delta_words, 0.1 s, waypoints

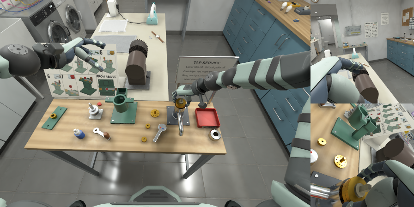R 123 521 395, -1 100 0, -87 -1 50, 46, tips 14 9 105, 20 67 106, 5 68 105, -8 35 48. L -181 271 398, 73 64 24, 10 24 -97, 81, tips 13 11 103, 20 -89 104, 5 -89 105, -8 -34 55. Base. Head 0 53. Camera 644, 0 80 60, 100 0 0

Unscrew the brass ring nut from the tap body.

R left 1 up 2 away 1 cw 27 open 8t500496500i499506500m500505500r500500502 L right 0 tipaway 0t500500500i500500500m500500500r500500500 B500500500 E499499
